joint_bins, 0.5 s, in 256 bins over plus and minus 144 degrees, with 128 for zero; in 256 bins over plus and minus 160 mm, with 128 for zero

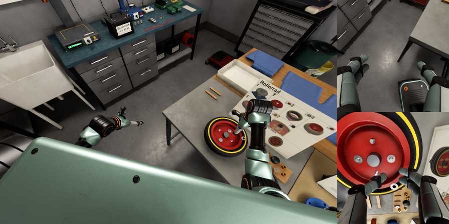R joints 13 9 93 4 -106 33, 483 -311 124, 0 -9 -100, 83 -55 5, 25, tips 0 -22 145, 12 21 146, -12 20 146. L joints -32 35 127 21 -53 103, 402 300 151, 60 -11 -79, -18 -98 0, 107, tips 0 63 145, 12 -61 147, -12 -62 147. Torso joints 931. Base. Camera 118 16 797, 50 12 -86, 23 -97 0

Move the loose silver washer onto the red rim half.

127 129 131 127 126 79 50 128 128 128 128 128 128 128 128 128 128 128 128 128 128 128 216 128 128 128 128 128 128 128 128 128 128 128 128 128
